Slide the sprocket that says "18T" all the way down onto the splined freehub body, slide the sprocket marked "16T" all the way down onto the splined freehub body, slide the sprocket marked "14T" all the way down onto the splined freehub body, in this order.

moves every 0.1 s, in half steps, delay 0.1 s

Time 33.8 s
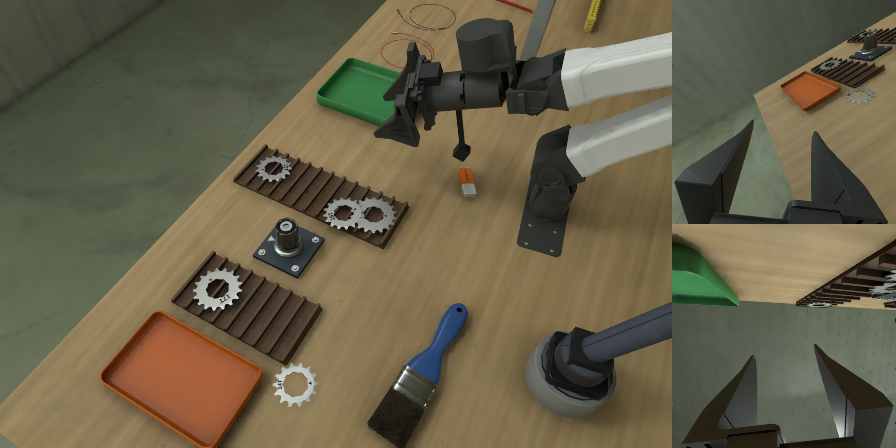C552 R519637416409531527479521405075 L479639258432526569570551550075

hold
R498502495497500497500
R496506485493498492500
R492512470485496485500
R489516456480494476500
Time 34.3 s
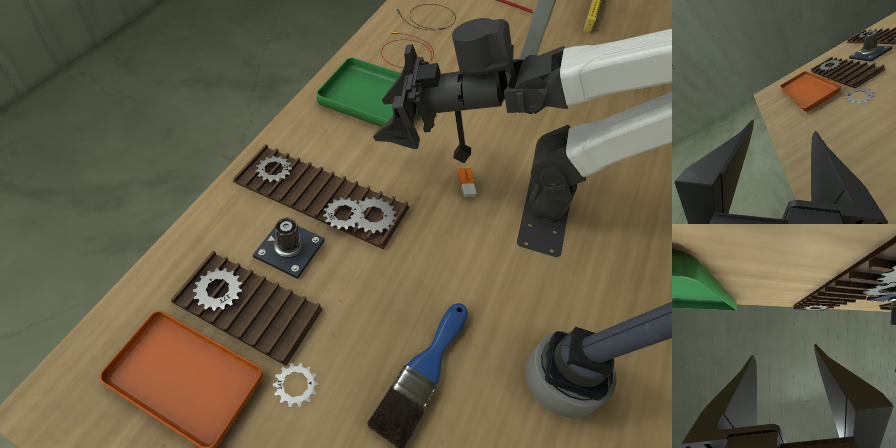C552 R518639414410535525481519404075 L479639258432526569570551550075

R488518444478492470500
R488520440479492469500
R487524435481494465500
R487526435483494464500
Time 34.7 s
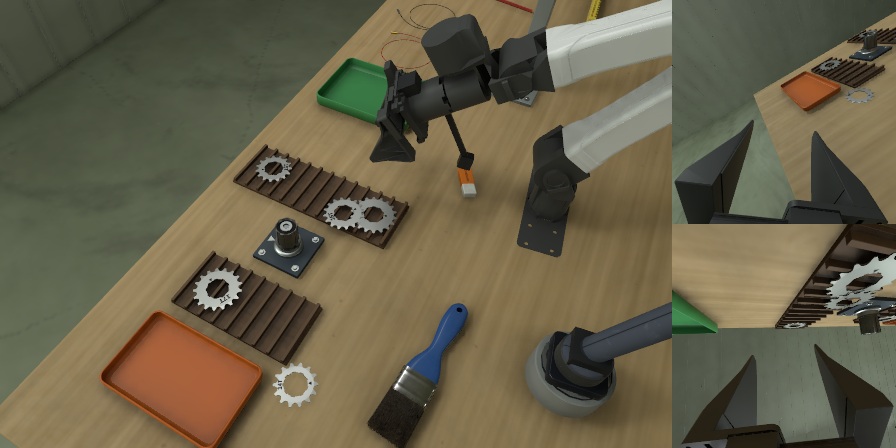C552 R516643403417555514489507401075 L479639258432526569570551550075

R488528433487494461500
R488530433489496462500
R488534433491496461500
R492538439496496461500
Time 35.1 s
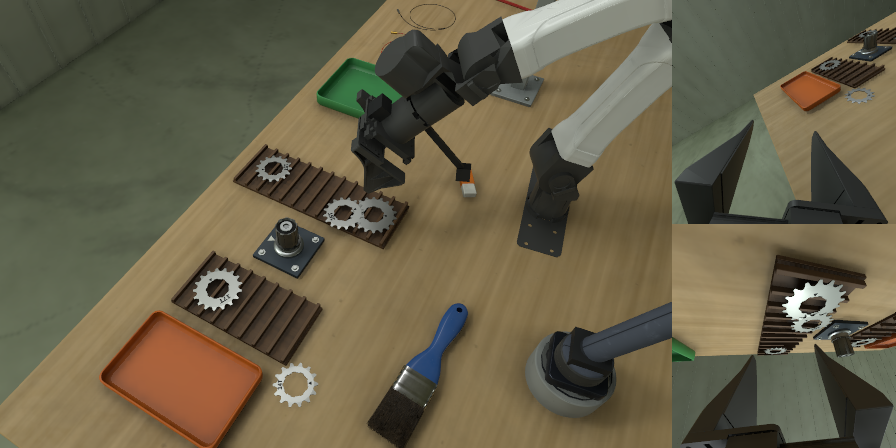C552 R513648390434575505493500400075 L479639258432526569570551550075

R494534454499498467500
R497524472501498478500
R501516487501500487500
R502512495501500494500
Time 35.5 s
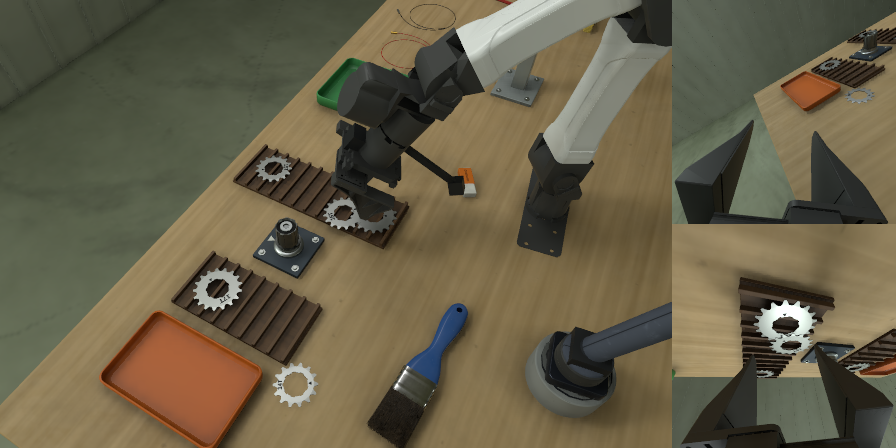C552 R512654382449586502495500400075 L479639258432526569570551550075

R501510498
hold
R501504498
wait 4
R500510496495500502500
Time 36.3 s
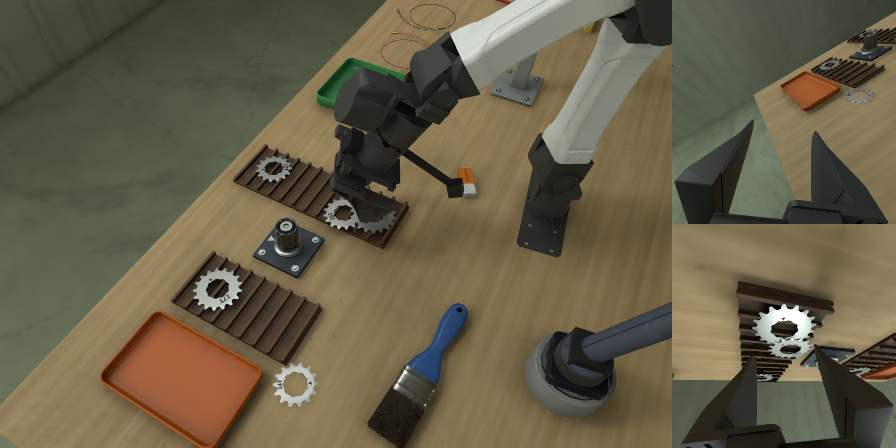C552 R512655381450587502495500400075 L479639258432526569570551550075

R501516492491498505500
R501520492
R502518496496500500500
R498512499498500499500
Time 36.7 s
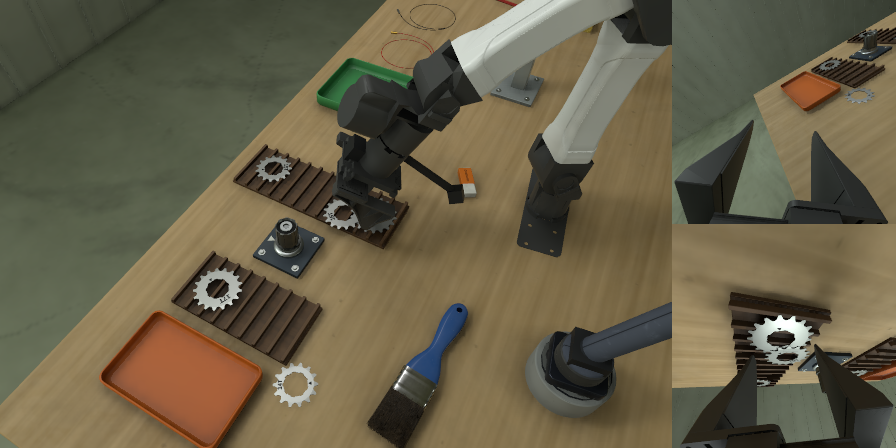C552 R512659380449586499496496400075 L479639258432526569570551550075

R500510500
hold
hold
hold
R503508499500500500500
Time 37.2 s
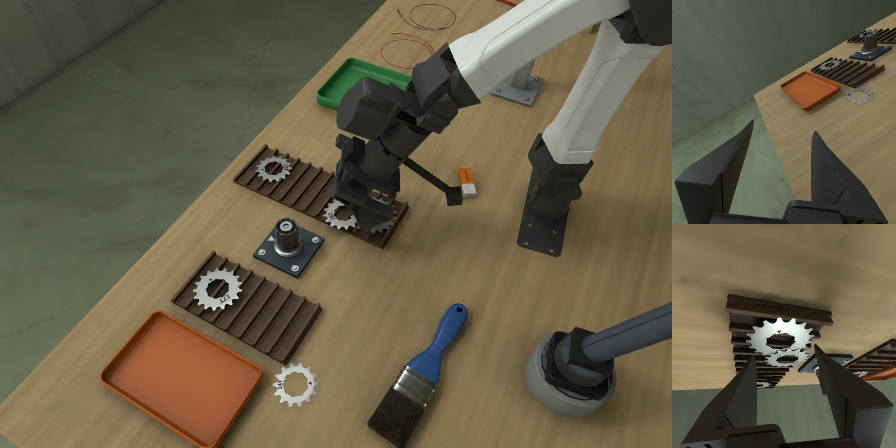C552 R512659380449586499496496400075 L479639258432526569570551550075

R501512498502500501500
R502512501
R500510500
hold
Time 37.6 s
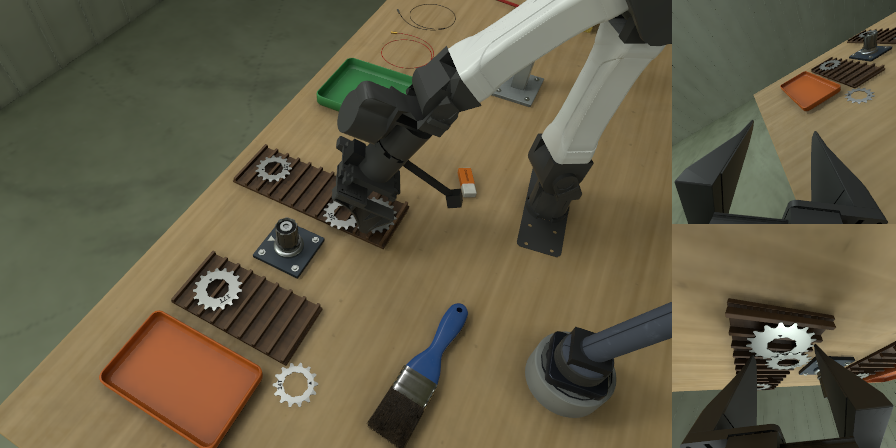C552 R512661380448586499496497400075 L479639258432526569570551550075

R501506498
hold
R502506501501500498492
hold
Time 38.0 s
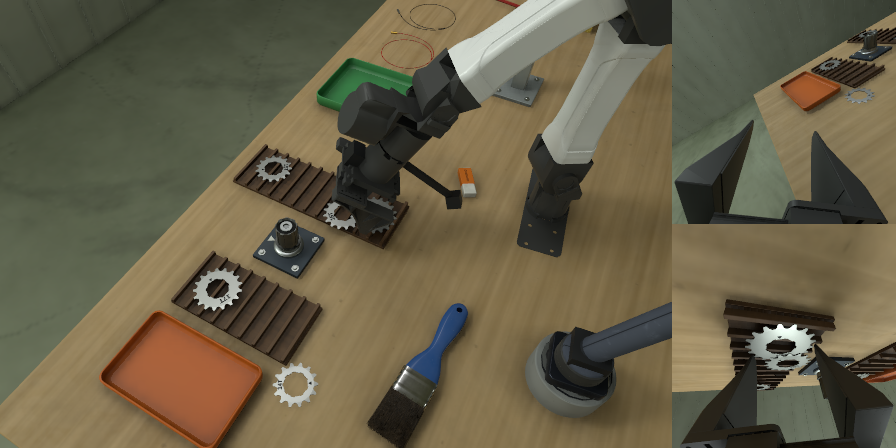C552 R512661380448586499496497400074 L479639258432526569570551550075

hold
hold
R502506501501500498492
hold
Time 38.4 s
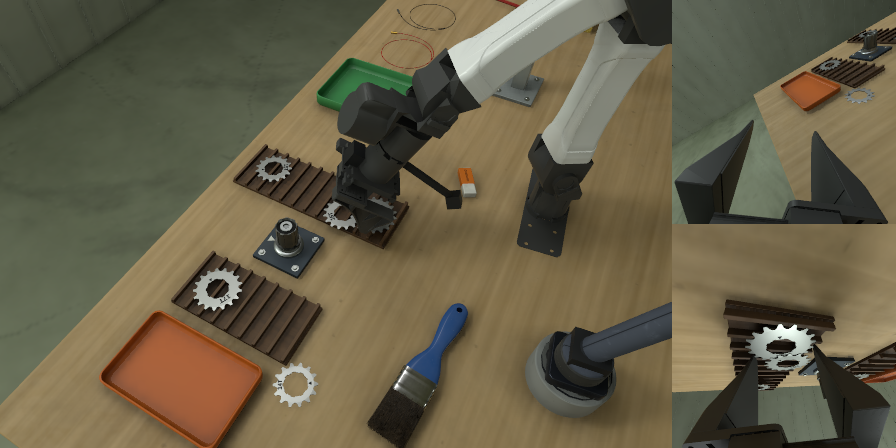C552 R512661380448586499497497400072 L479639258432526569570551550075

hold
R500502500500500491500
R499498502498502484500
R500496500500500480500
R502494501501498483500
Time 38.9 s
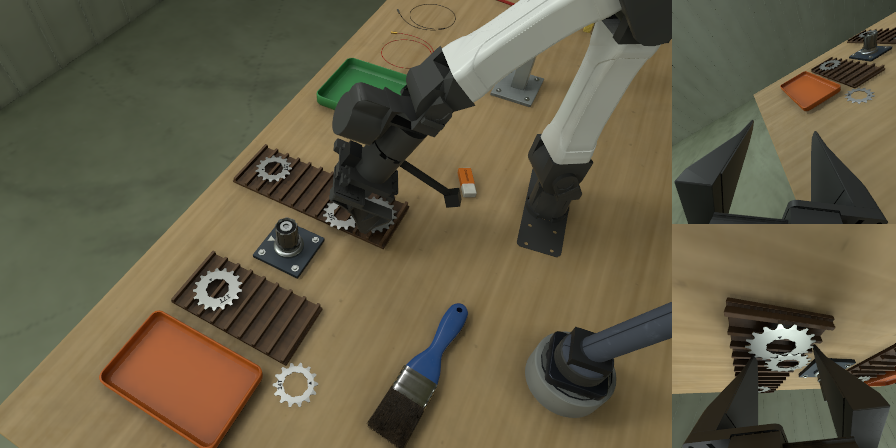C552 R512661380453588499496496400072 L479639258432526569570551550075

R510492498500500489500
R518492495
R522494495
R527496493
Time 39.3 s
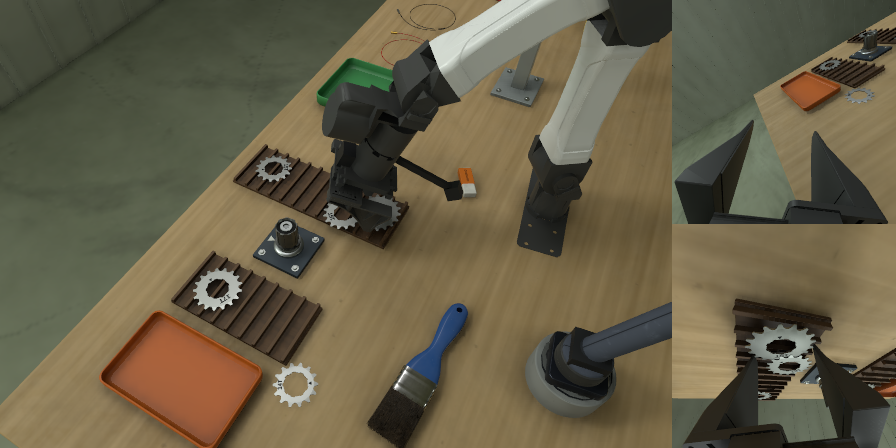C552 R514660380460592499496497400072 L479639258432526569570551550075

R530498492499500502500
R529498493500500504500
R525494494500500509500
R520488496500500515500
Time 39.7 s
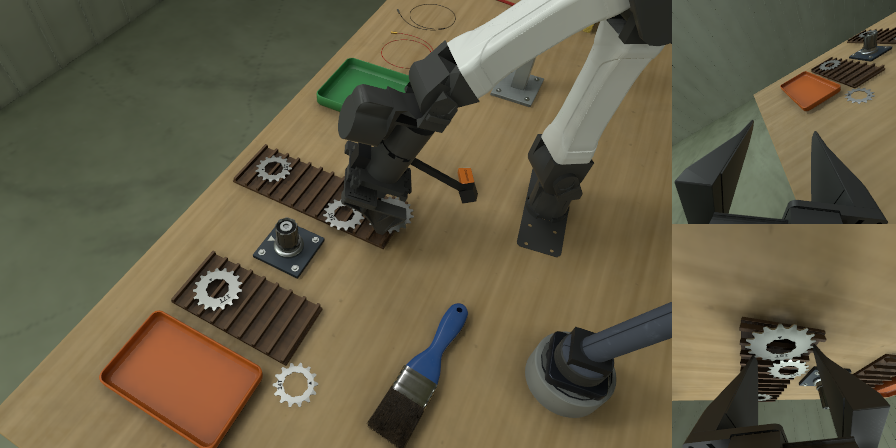C552 R519660378459591499496497400072 L479639258432526569570551550075

R512482497500500520500
R505478498502502521500
R500484500
R498492499501500507500
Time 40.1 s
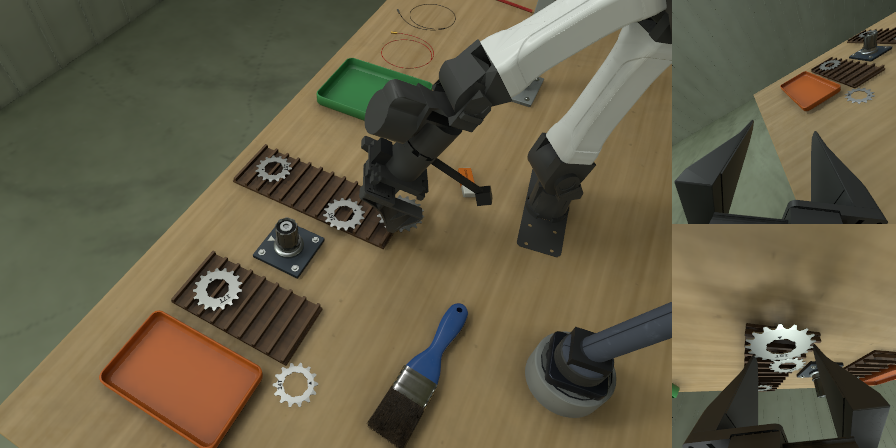C552 R523657377450587499496497400072 L479639258432526569570551550075

hold
hold
R494494504501496498500
R488490508502488495500
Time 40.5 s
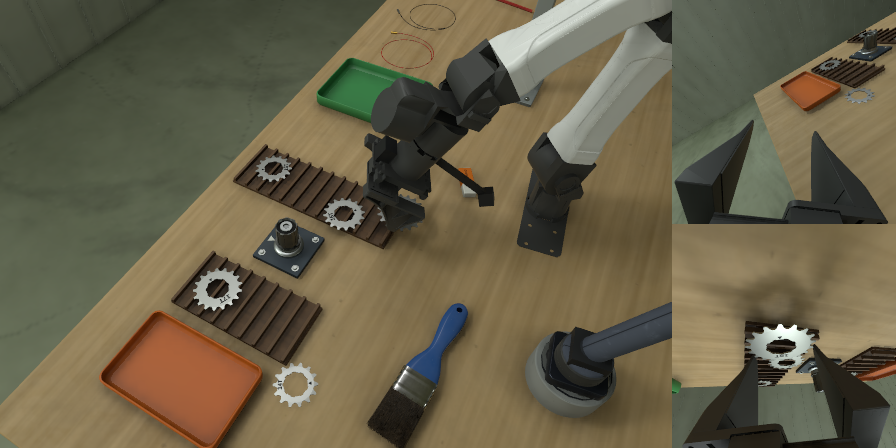C552 R523656377448586499497497400072 L479639258432526569570551550075

R483488510506478492500
R477488512508472493500
R477492512507468490500
R476492514507466490500
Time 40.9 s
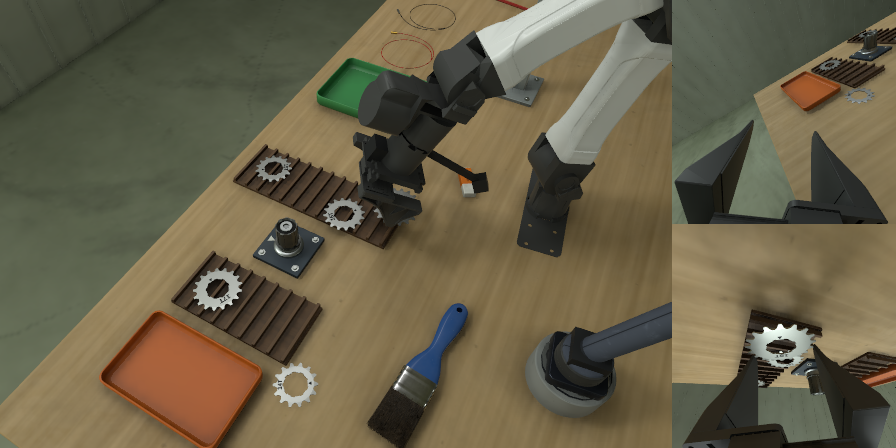C552 R520655379453588496509500400072 L479639258432526569570551550075

R474494515505464489500
R474494515504464491500
R474496515503464493500
R474498515501464492500
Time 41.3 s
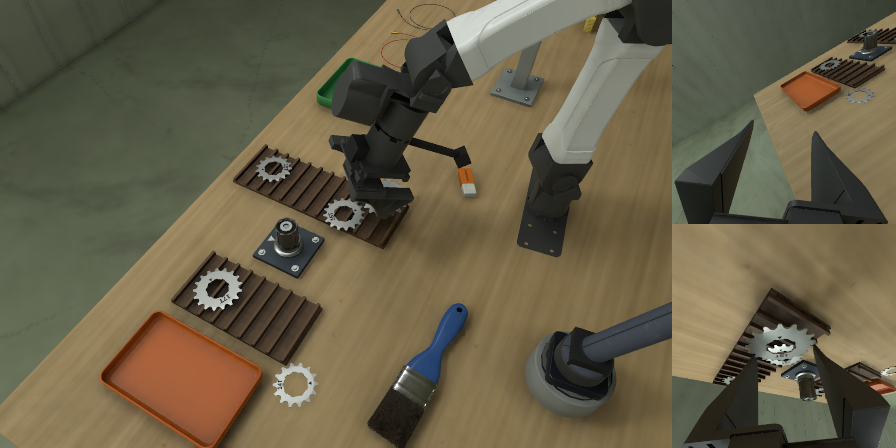C552 R516654382462592489533503406072 L479639258432526569570551550075

R474500515501464494500
R474500515499464493500
R472500514498464495500
R469500515497464497500
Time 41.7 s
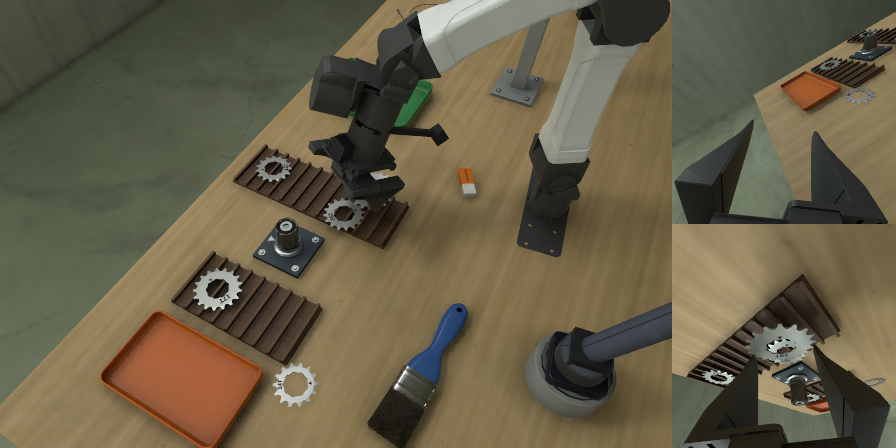C552 R511655385470594482555501417072 L479639258432526569570551550075

R471500516496464498500
R471502516494464499500
R472502514493464501500
R471504516491464500500
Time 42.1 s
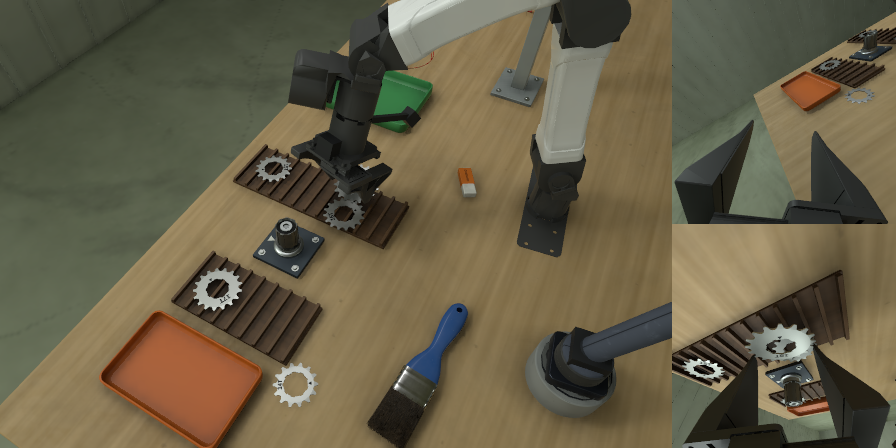C552 R505655388477594473574499433072 L479639258432526569570551550075

R471504516490464502500
R471506516489464504500
R474508515489466506500
R472510514488466508500
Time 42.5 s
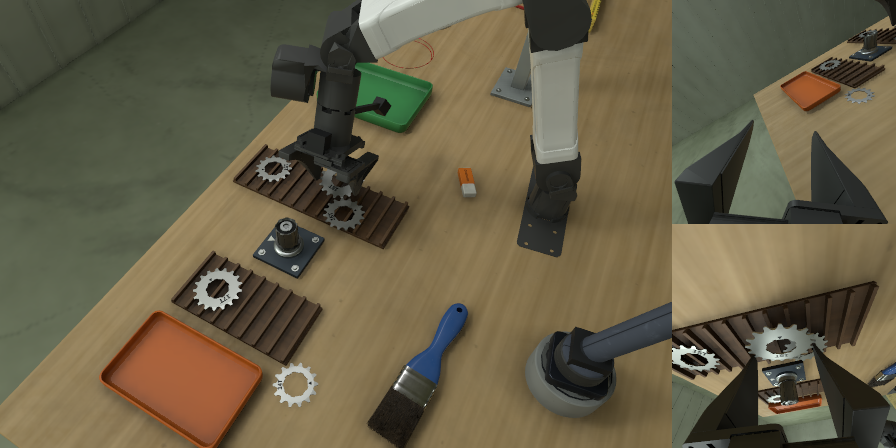C552 R500656391484591463588497453072 L479639258432526569570551550075

R472512514487468510500
R475514513486470511500
R483512510490476508500
R489508504493484506500
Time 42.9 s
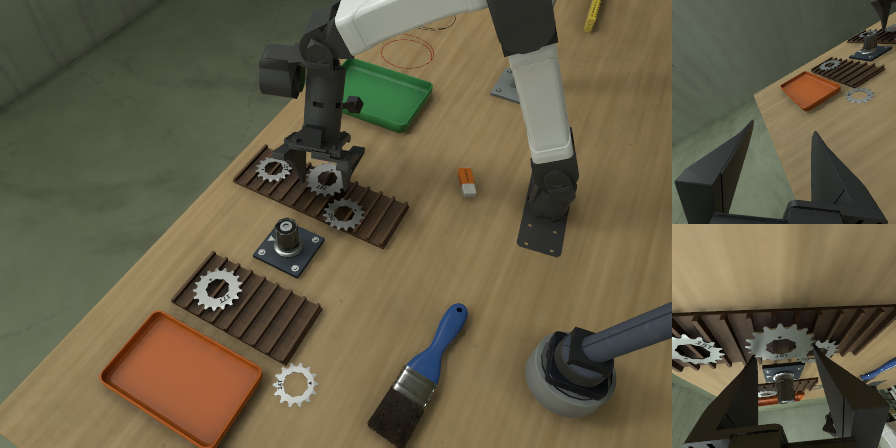C552 R495659394488587452597499474072 L479639258432526569570551550075

R490504502496492505500
R493506501496496505500
R497508501
R503510499498498499500
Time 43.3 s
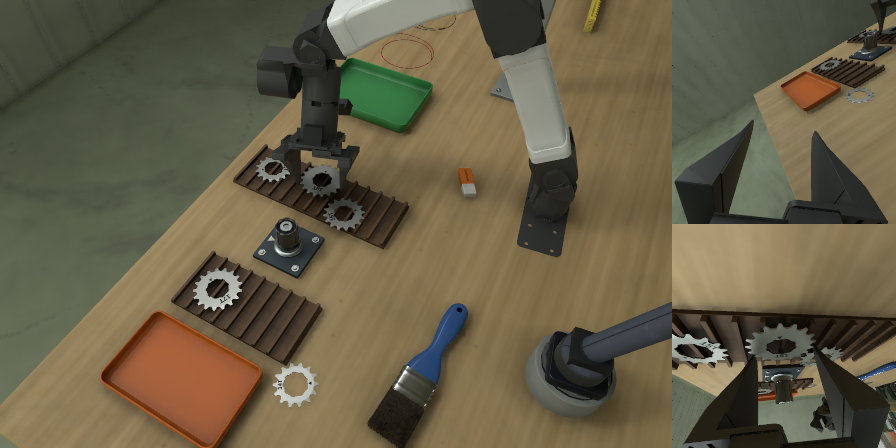C552 R493660395489585449598502482072 L479639258432526569570551550075

R503510499
R502508501498500499510
hold
hold
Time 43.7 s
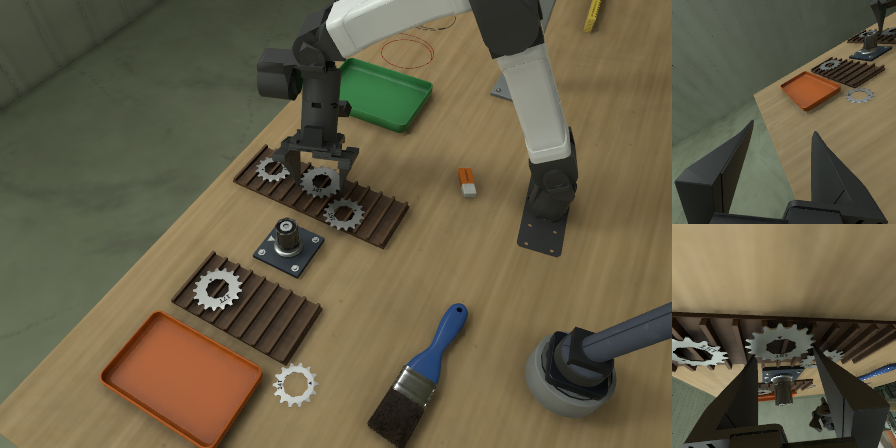C552 R493661395489585448598502482074 L479639258432526569570551550075

R503506499
R503502499
R498484499500500500500
R496468500501500503500
R494468504500500504500
hold
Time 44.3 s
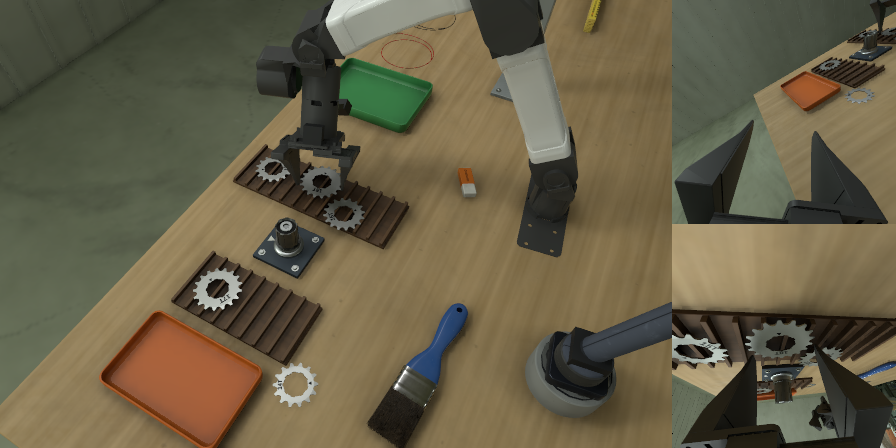C552 R493659394489585448598502483075 L479639258432526569570551550075

hold
hold
R498486499503506499500
R498480499506512496500
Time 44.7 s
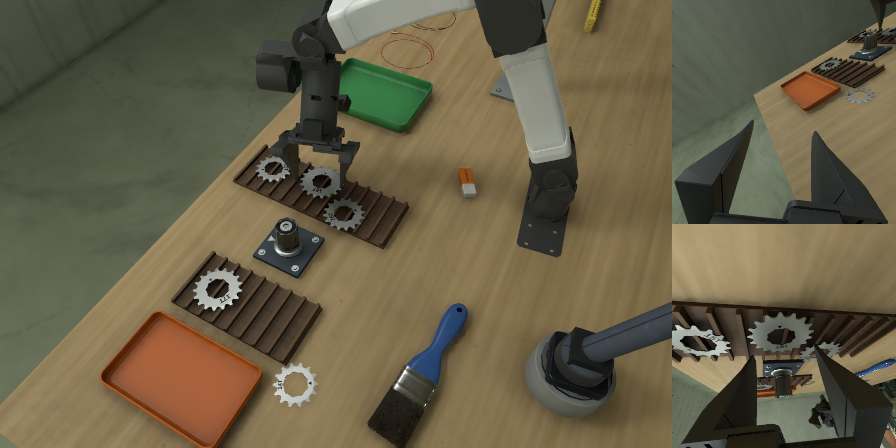C552 R493658395489585448598502483075 L479639258432526569570551550075

R497482503509522495500
R497486503511530494500
R498488504512536492500
R498488504510538493500
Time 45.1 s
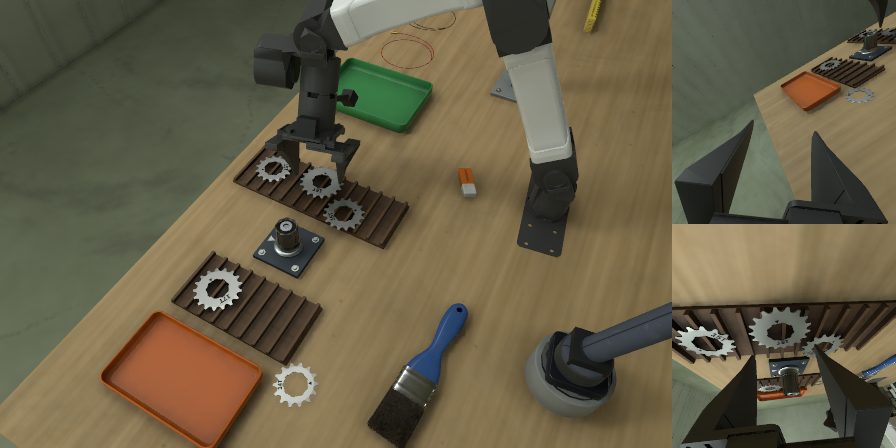C552 R493655395485588454595500469075 L479639258432526569570551550075

R498490504509538495500
R498492505509538495500
R496494505508540497500
R494494504507540499500
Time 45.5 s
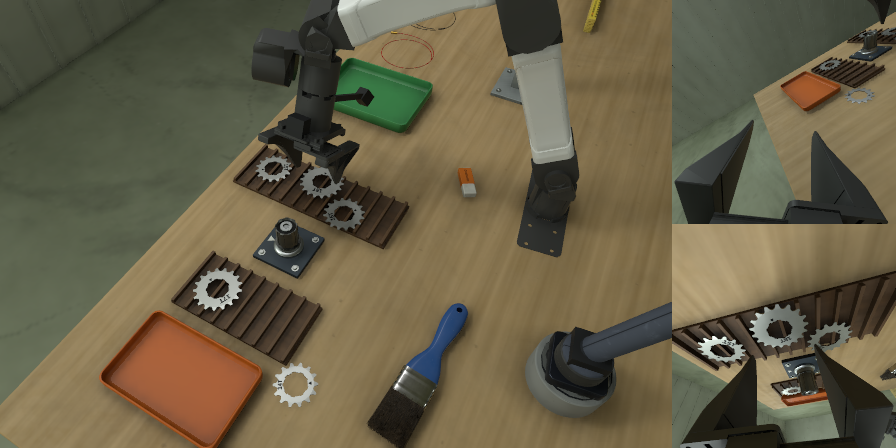C552 R492654396479591464584498446075 L479639258432526569570551550075

R496494505506540501500
R496494505505540502500
R496494505504540502500
R494494504503540503500
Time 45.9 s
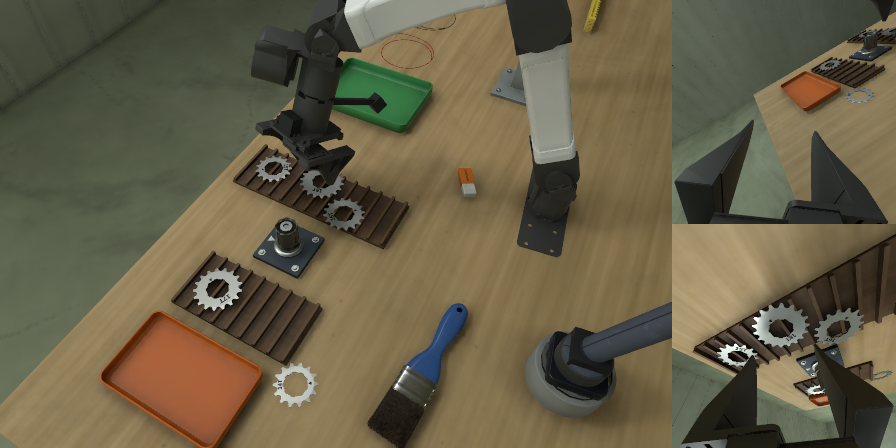C552 R491653397471592475566500425075 L479639258432526569570551550075

R494496504502540505500
R496496505502538505500
R496498505499538506500
R494498504499538508500
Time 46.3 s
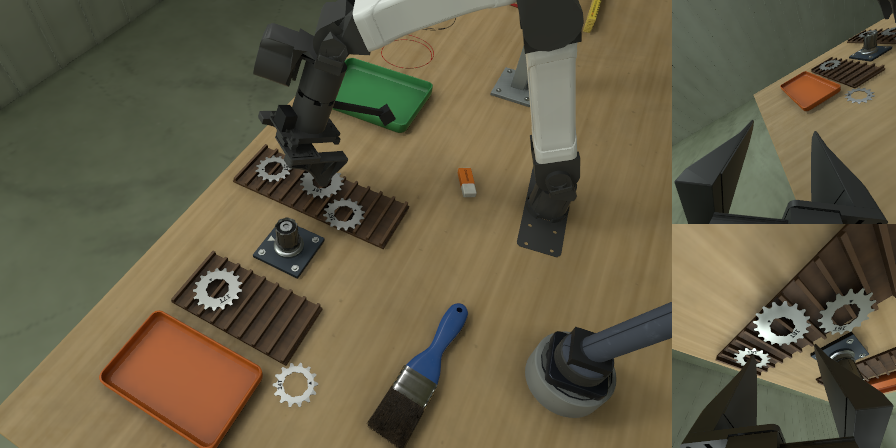C552 R490653398463592486541502409075 L479639258432526569570551550075

R496498505499540508500
R496498505498540510500
R496500505497540512500
R496500505497538512500
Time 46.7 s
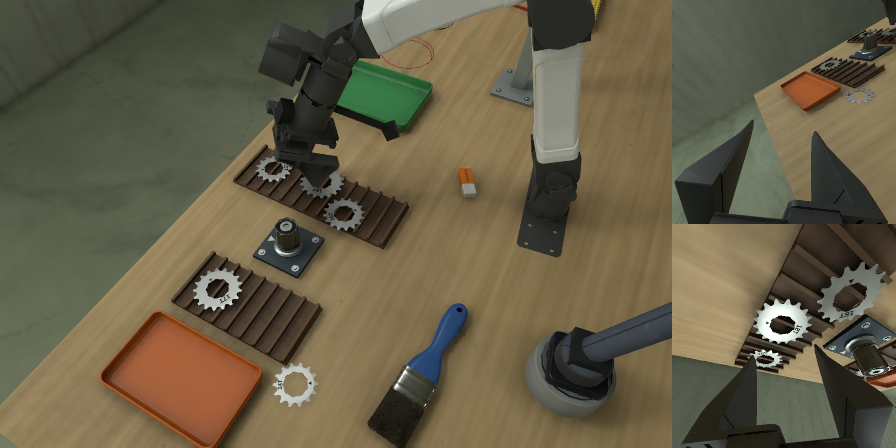C552 R490653399457590494518502402075 L479639258432526569570551550075

R494502504495538511500
R495504502494536513500
R497504503496526509500
R499504502498516505500
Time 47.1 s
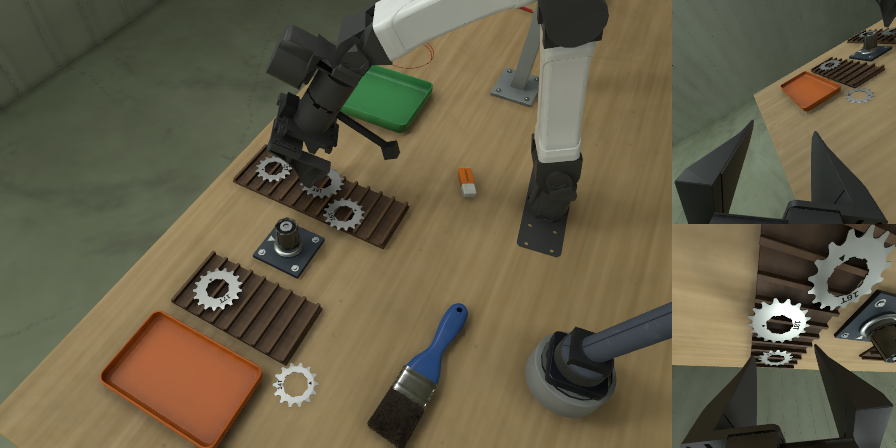C552 R489654399450587503492499400075 L479639258432526569570551550075

R498506499
R502512501500504500500
R502508501
R500506500
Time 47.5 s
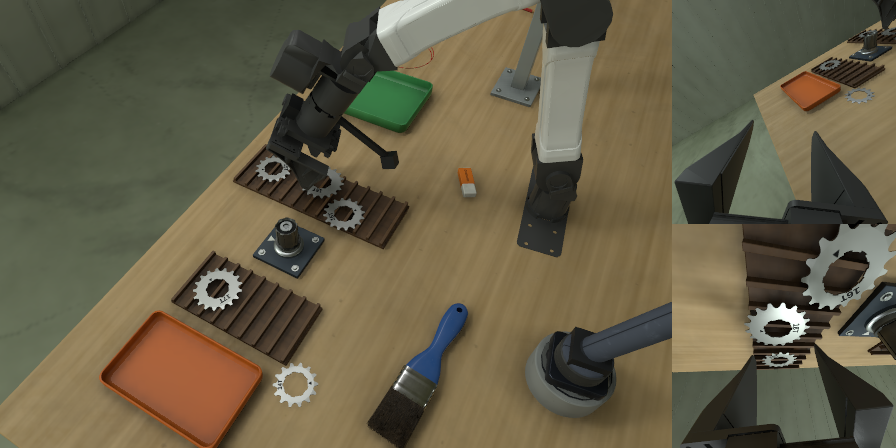C552 R489656400449586506485498401075 L479639258432526569570551550075

R500506500
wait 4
R503512503
R502518505500502500500
R500522504
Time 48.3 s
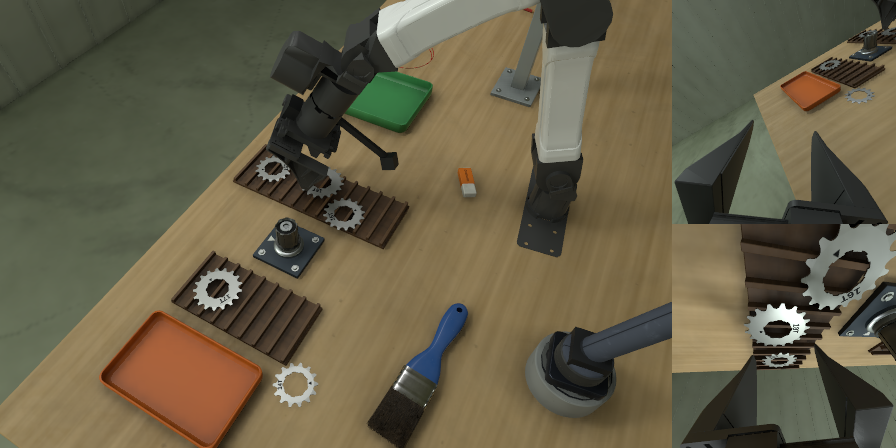C552 R489656400449586505485497401075 L479639258432526569570551550075

R499520506500500500500
R500520504
R501518503
R501516503
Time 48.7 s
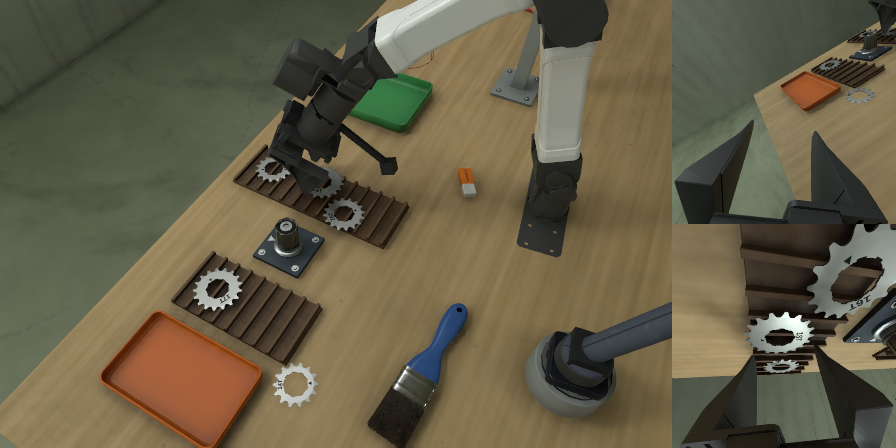C552 R489659400448585505485497401075 L479639258432526569570551550075

R502514501
R502512501
hold
hold
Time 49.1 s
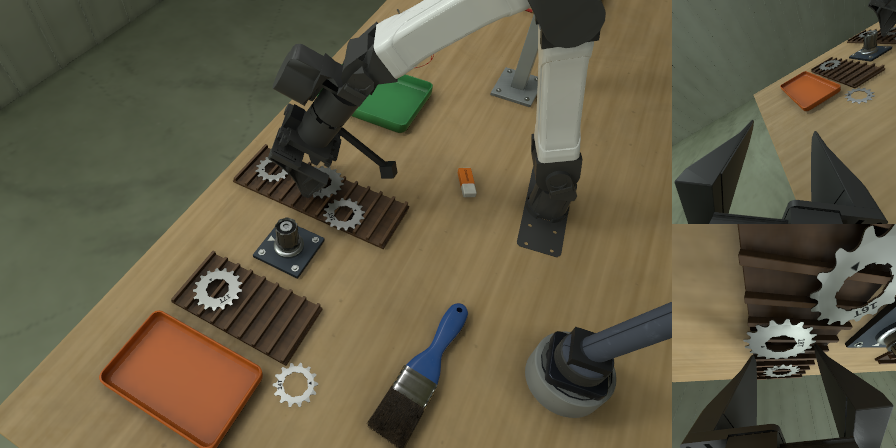C552 R489661400448585506485497401075 L479639258432526569570551550075

R502506501498500499492
hold
R502506501500500500492
hold
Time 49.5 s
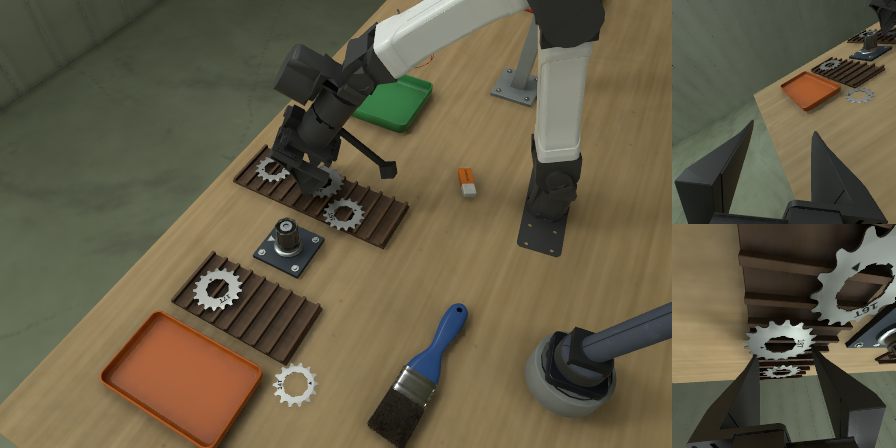C552 R489661400448585505485497401067 L479639258432526569570551550075

R501508503501500498492
R502508501
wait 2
R498484495500496500500
R495462487500490500500
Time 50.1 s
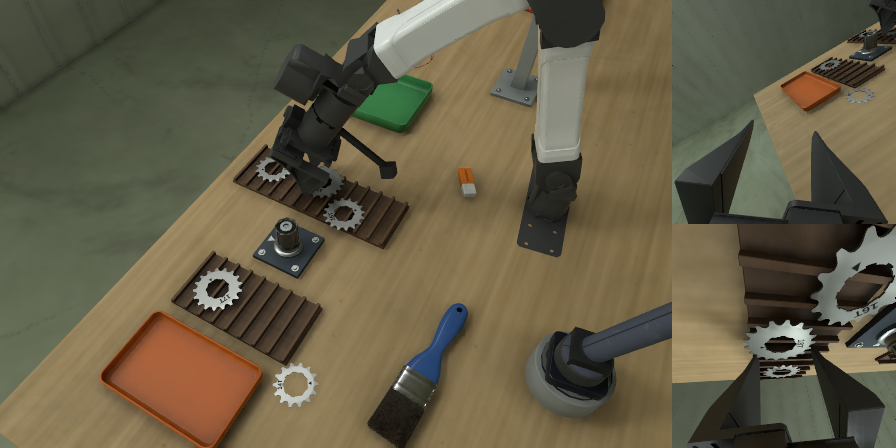C552 R488661400448585505485497401066 L479639258432526569570551550075

R494454480501480498500
R492454470502468496500
R488456464503462497500
R487460461503460497500
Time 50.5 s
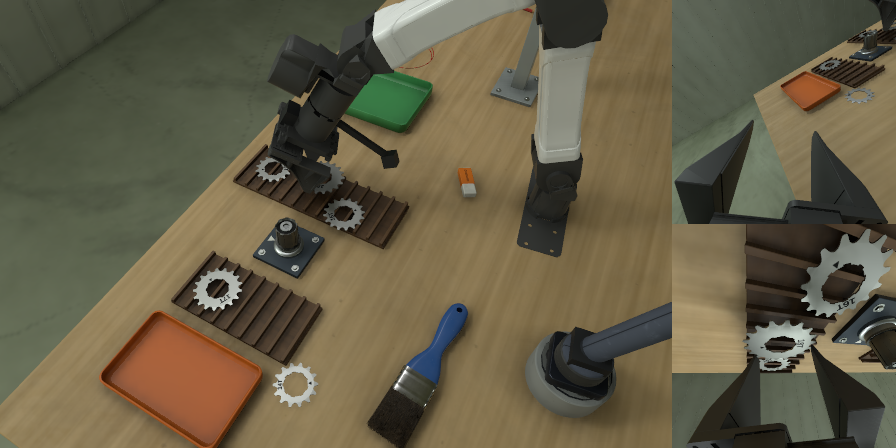C552 R488656396451587499497497400066 L479639258432526569570551550075

R488470459502460496500
R489476460502460496500
R490480458502460496500
R490480458501460498500
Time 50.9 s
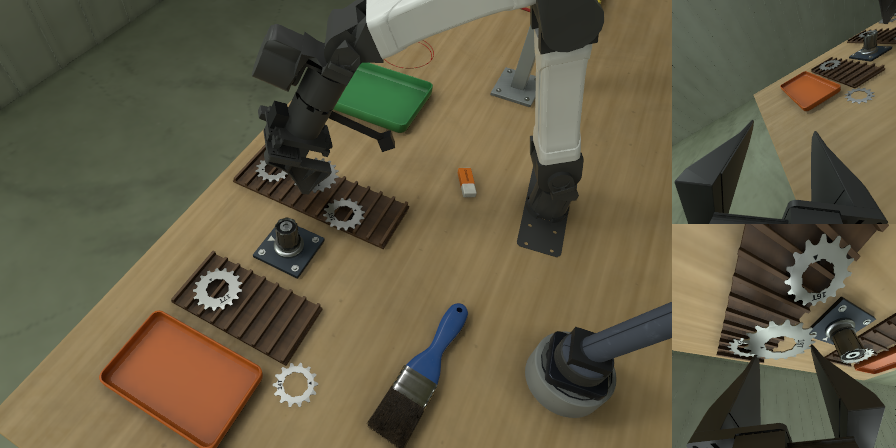C552 R486649389454588488524499403066 L479639258432526569570551550075

R489480456500460500500
R488480458498460499500
R489482456498460499500
R489484456500460500500
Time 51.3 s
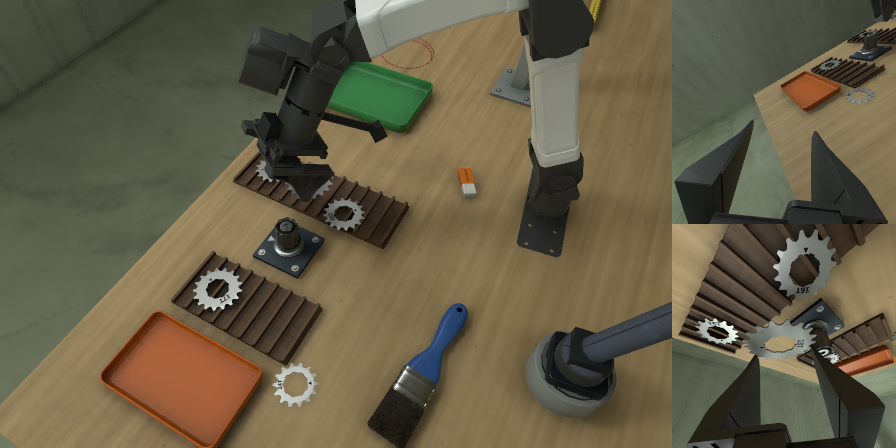C552 R485645381460589477549499413066 L479639258432526569570551550075

R491486457499460502500
R490488458497458503500
R490490458497460503500
R490492458497460503500
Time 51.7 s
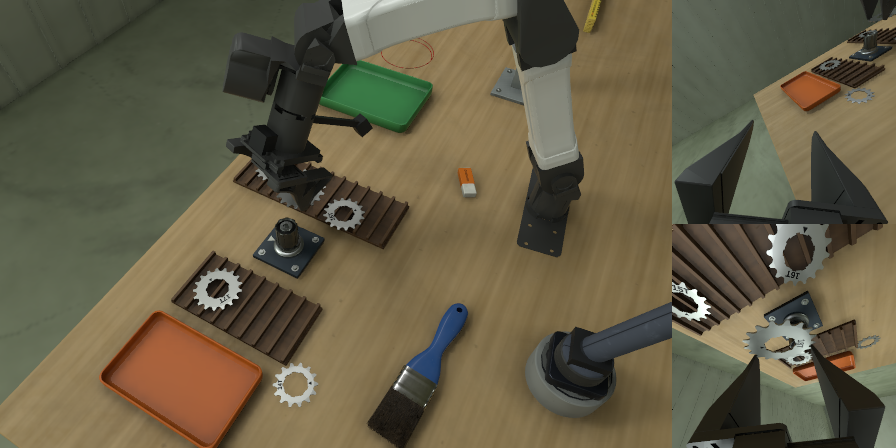C552 R483643373467588466571499429066 L479639258432526569570551550075

R492494459496460505500
R494498460494460504500
R493502462494460504500
R491504465494464504500
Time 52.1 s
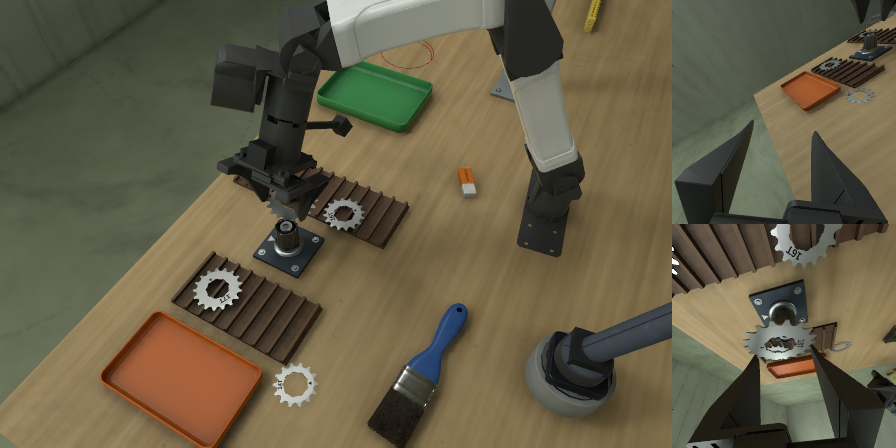C552 R481642365476587456587499451066 L479639258432526569570551550075

R494504475496472505500
R498504484497484503500
R500506491497492501500
R501510494
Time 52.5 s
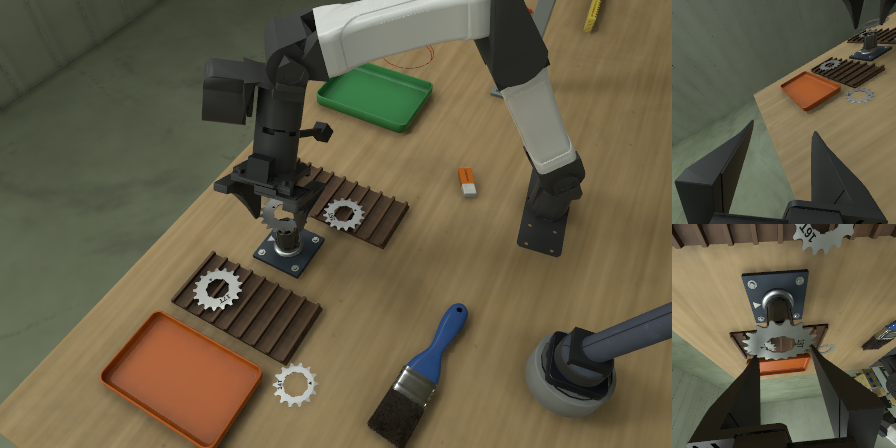C552 R480643360482585450595501468066 L479639258432526569570551550075

hold
R502510496
hold
hold
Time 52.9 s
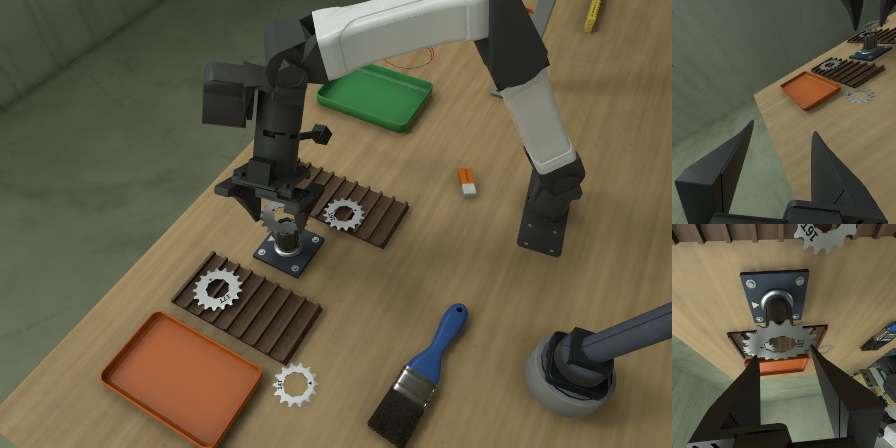C552 R480644360483585449595501469066 L479639258432526569570551550075

hold
R499506493499498502500
R499512488498498504500
R500520491
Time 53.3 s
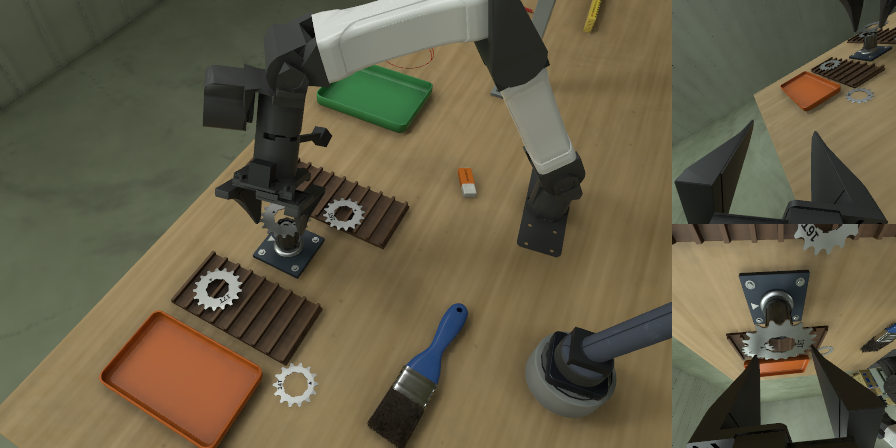C552 R480645360483584449595501469066 L479639258432526569570551550075

R500524496498500499500
R499516497
R498510495
R501510498
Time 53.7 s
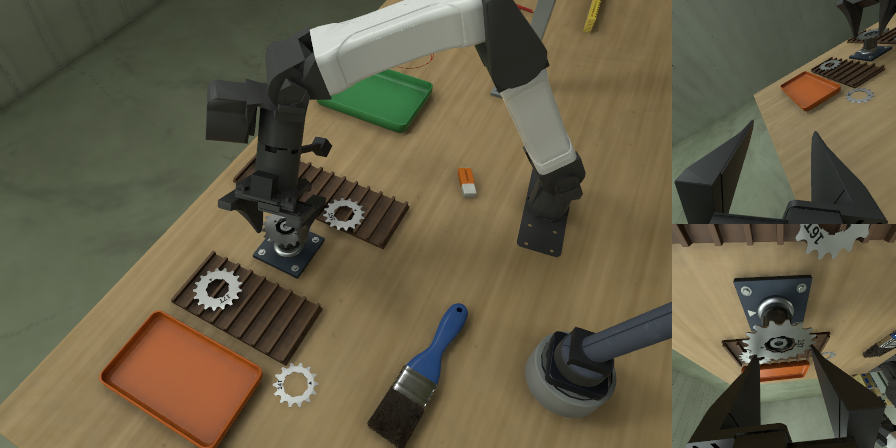C552 R480649359483584449595500469066 L479639258432526569570551550075

R506512496499500497500
R505514498500500496500
R507514499
hold
R507516499
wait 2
R506510507499500497500
R506504511496500498500
